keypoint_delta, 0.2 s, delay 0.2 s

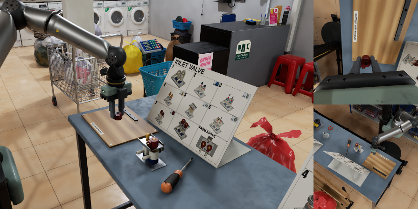R -138 488 946, -1 100 0, 70 1 71, 29. Base. Camera 582, 1 43 90, 100 -3 0

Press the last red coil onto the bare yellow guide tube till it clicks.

R568477427514500531486500469 B500500500
